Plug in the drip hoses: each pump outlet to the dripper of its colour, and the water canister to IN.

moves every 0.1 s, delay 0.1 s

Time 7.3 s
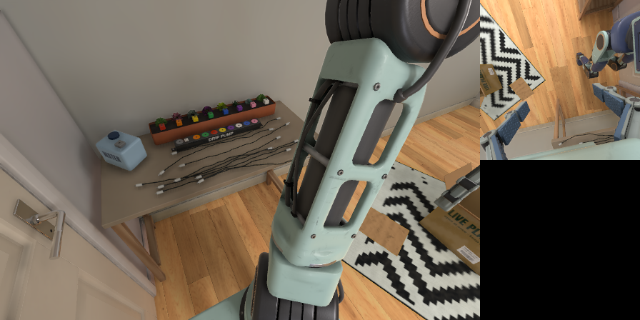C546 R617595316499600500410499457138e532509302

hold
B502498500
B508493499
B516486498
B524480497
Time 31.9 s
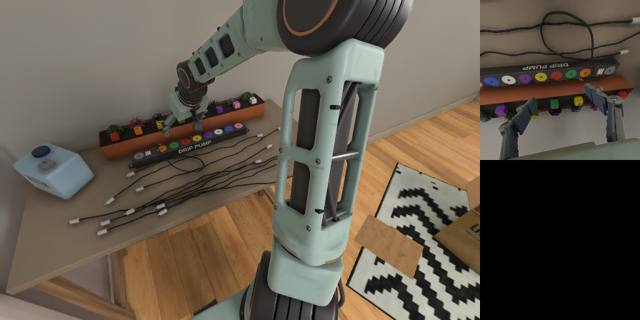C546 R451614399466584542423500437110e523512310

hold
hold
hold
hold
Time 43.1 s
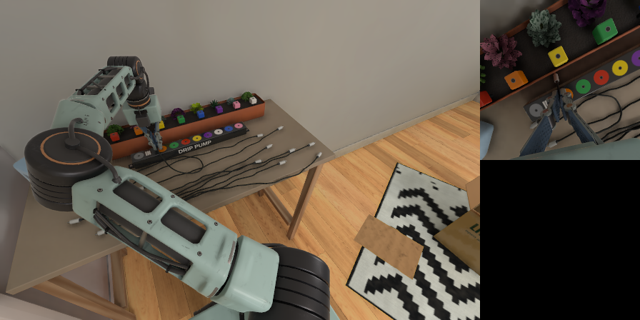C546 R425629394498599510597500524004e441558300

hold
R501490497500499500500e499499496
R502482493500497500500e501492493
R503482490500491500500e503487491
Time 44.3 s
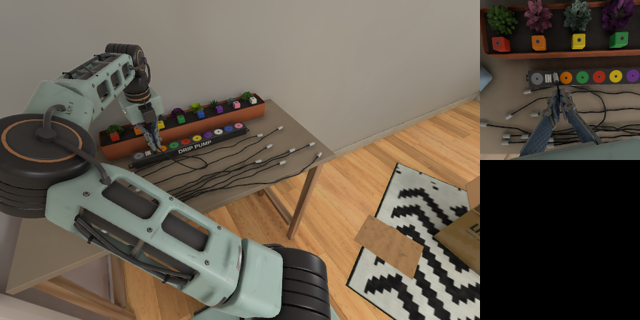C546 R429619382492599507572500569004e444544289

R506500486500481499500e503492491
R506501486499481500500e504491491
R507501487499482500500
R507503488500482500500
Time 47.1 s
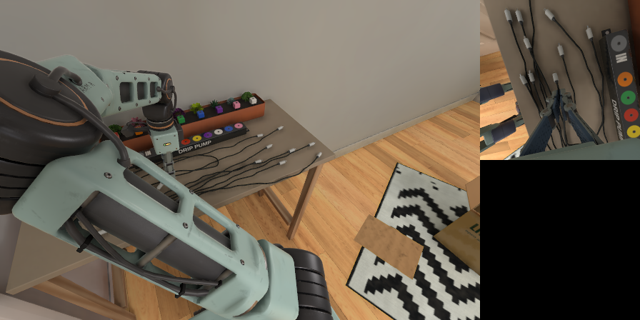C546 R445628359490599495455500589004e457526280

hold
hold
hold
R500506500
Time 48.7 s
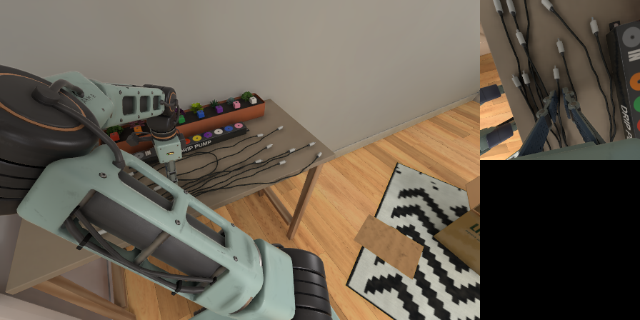C546 R445636359489599495455500589015e454529283

R497493499493500513500
R497494499492500515500
R496495498492500516500
R496497497493500515500
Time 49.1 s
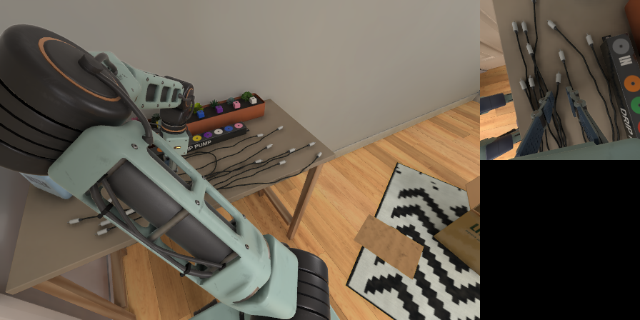C546 R443632358469594484455500589032e463525293

R495497497493500515500
R495498498492500515500
R495499498492500515500e506508526
R495500497492500515500e504510526
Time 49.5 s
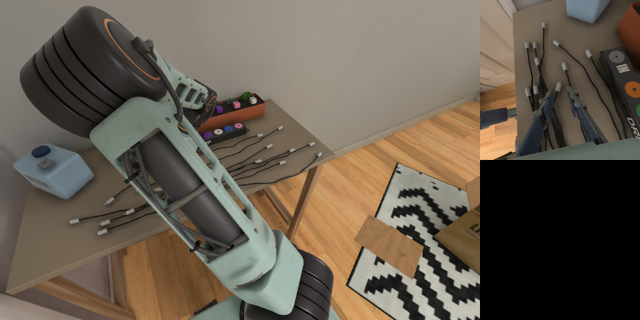C546 R441631357451583475455500589032e467525301

R494500497492500515500
R494501498492500515500
R494501497493500515500
R495500497494500513500
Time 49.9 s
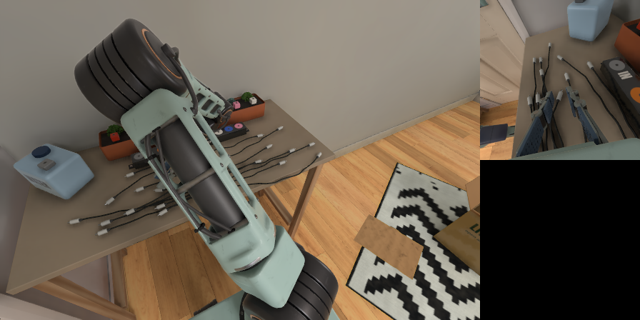C546 R439631356433566466455500589032e469530313

R496500498495500510500
R498500500497500505500
R500501500
hold
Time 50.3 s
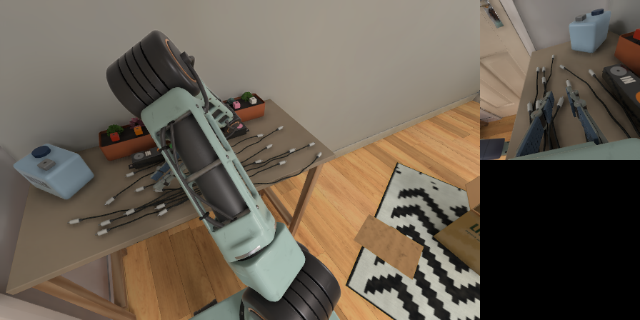C546 R437631355424553462455500589032e471534320

hold
hold
hold
hold
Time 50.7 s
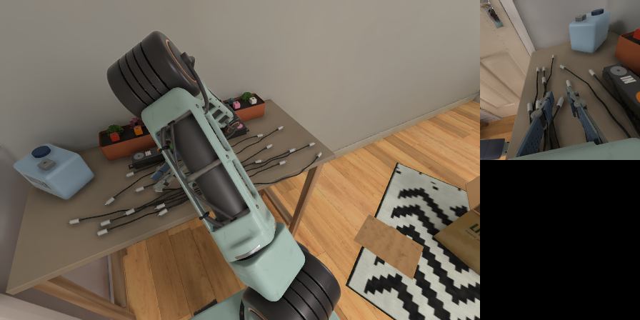C546 R437632355424553462455500589032e471535320

hold
hold
R500499499500504499500
R501499498500508498500
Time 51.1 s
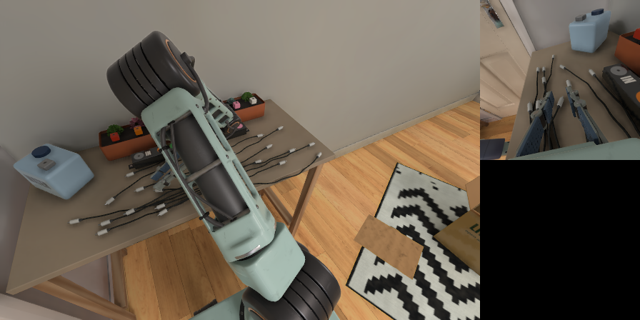C546 R437632355424553462456500590032e471534319

R502499497501511497500
R501499498501514496500e500484478
R501498498501515495500
R501498498501514495500
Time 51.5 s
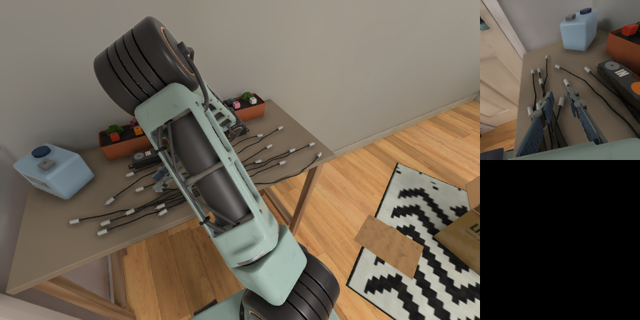C546 R438631354421557475470501596032e472529313

R501498497501514496500
R501499497501514496500
R501499498501512496500
R501499498501509497500
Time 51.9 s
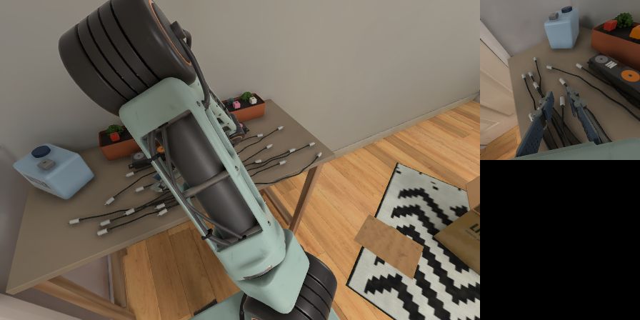C546 R438630353422563495494501600032e475519300

R501500499500505498500
hold
R500500500500500500500
hold
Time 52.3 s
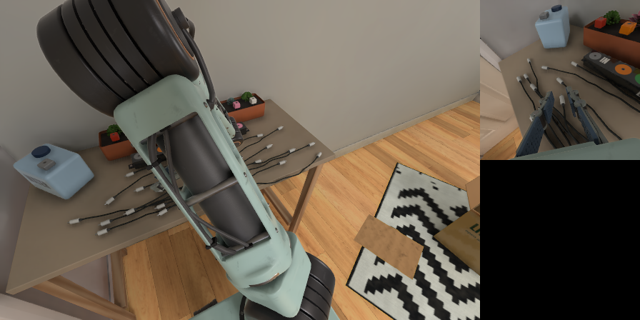C546 R439630353424565501501500600032e476517298

R500501500500500500492
R500507500
R500514499
R500516499e487512510
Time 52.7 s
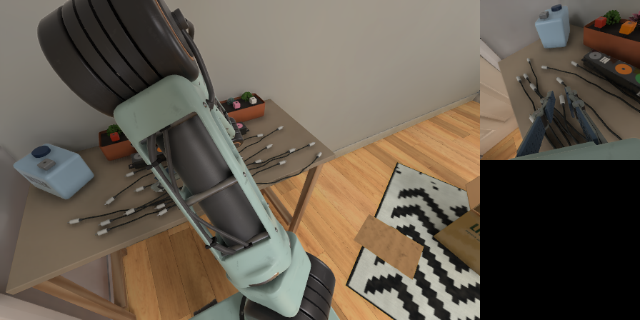C546 R438631353424564501501500600024e476518298

R500513500
R500511500
R500508500
R500504500
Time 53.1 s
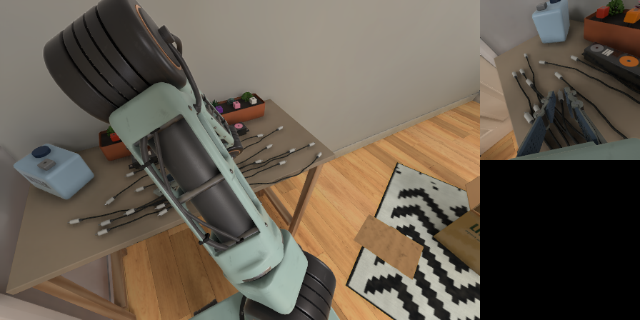C546 R439637353424564501501500600024e471523302

hold
hold
R500501500500500500500
hold
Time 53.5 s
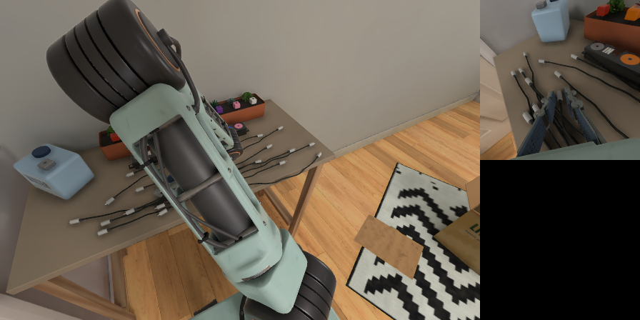C546 R439638353423564501501500600024e471523303

hold
hold
hold
R500503500
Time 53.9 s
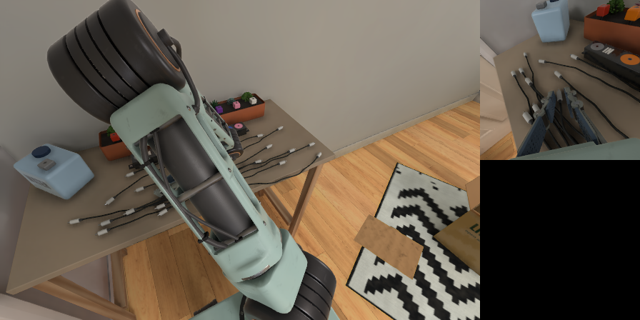C546 R439638353423564501501500600024e471523303

R500504500
hold
hold
R499502500
R499500499500500499490
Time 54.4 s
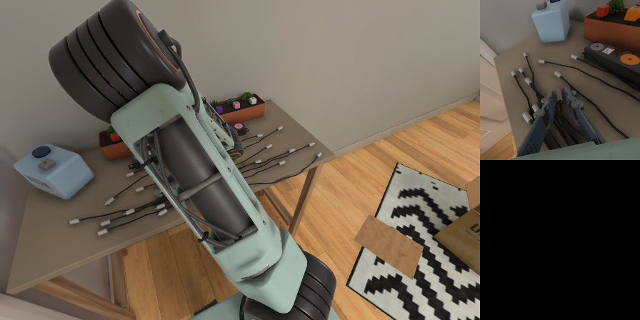C546 R438638353423564501501500600024e471524304

R499500499500500499490
R499500500500500500490
R500500501500500500485
R500500500
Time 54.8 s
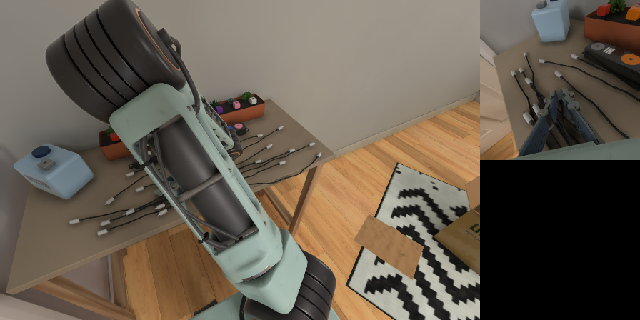C546 R438638353423564501501500600012e471523303

hold
hold
hold
R503488501501497499500
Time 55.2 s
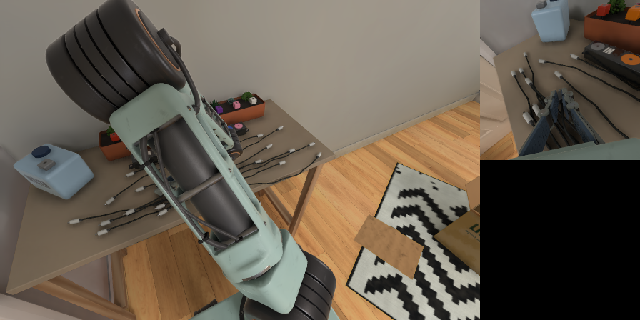C546 R438638352423564501501500600011e471523303

R507476503502493497500
R516470505502489495500
R524471508502485493500e513491495
R531475511502484493500e508498503
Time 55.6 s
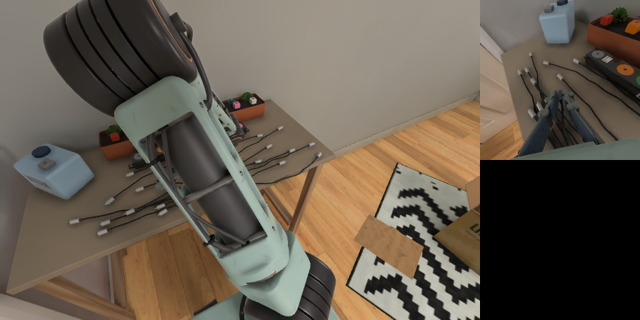C546 R442630354426568495491498600011e476518299

R536480511502483493500e506501510
R538485511502483494500e505504516
R539489511503483494500e503507518
R540491511503482495500
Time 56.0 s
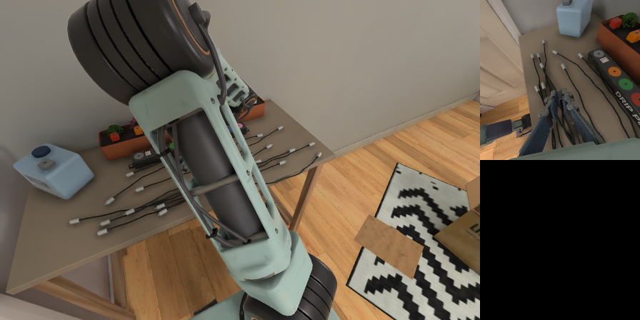C546 R457620358437575480466497594011e480518302

R540492511503482495500
R538495511502482495500
R538496510503482496500
R540497510504482496500
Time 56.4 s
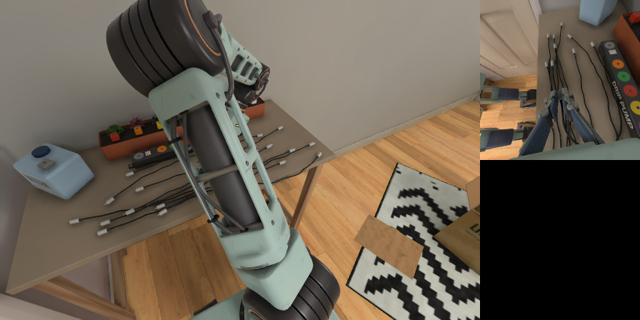C546 R474616363450581468442497581011e482521311

R540497510504483496500e505509516
R539498510504482497500e505509516
R539498509504482497500e507507514
R540498509505482497500
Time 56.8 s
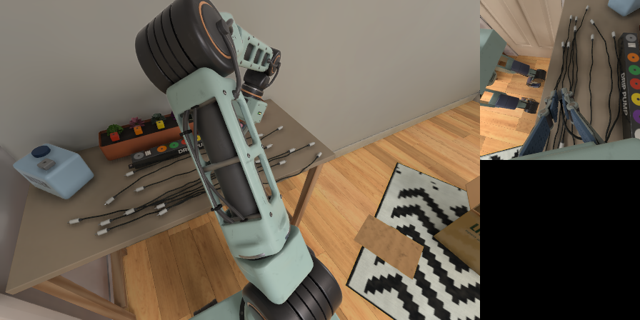C546 R492615367464585461422496562011e485525318

R539499509505483498500
R538499509505483498500
R538500509506483498500
R538500508507482499500
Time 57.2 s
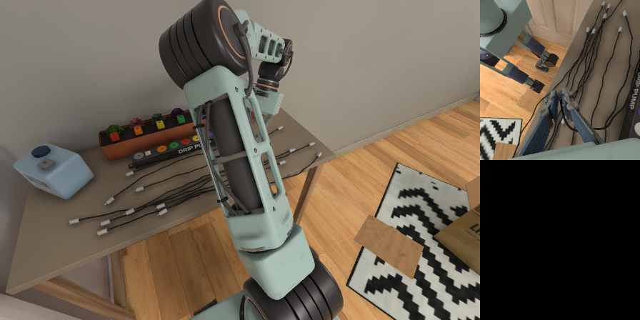C546 R511614371479589460407494536011e491526323

R539500508507482499500e509499504
R538501509507483499500
R536502510507484499500
R536502512508484499500
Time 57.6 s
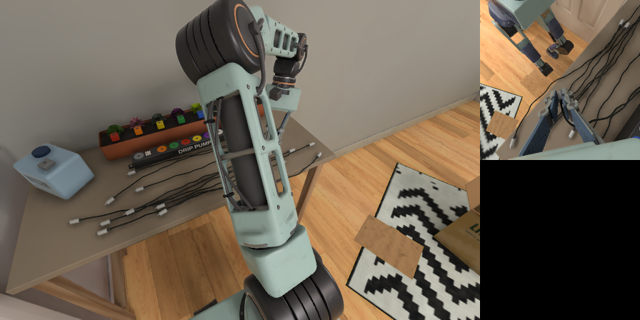C546 R526615375489593464401492512011e495526325

R534502515509483499500
R524504522509483499500
R511506528509484499500
R494507528509484499500
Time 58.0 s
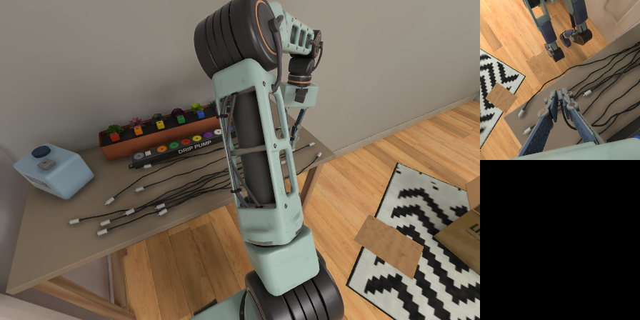C546 R540616382497597474401493486011e500525326

R479506526510484499500e489498494
R471504524511485500500e486495489
R470503522511486501500
R472503518513489504500
